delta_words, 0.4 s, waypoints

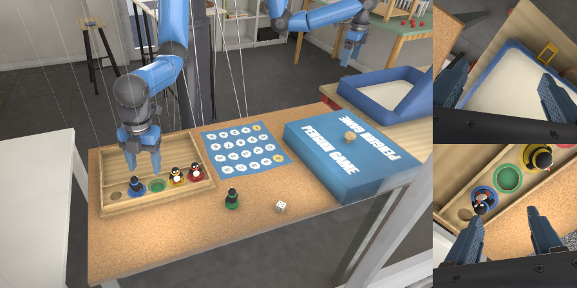R -194 530 545, -2 100 -6, 98 0 -18, 59. L 563 485 1146, 0 100 0, 70 0 71, 94. Base. Camera 655, 0 64 77, 100 0 0

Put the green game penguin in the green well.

R right 158 down 6 near 17 ccw 19 open 4 L right 0 B500500500
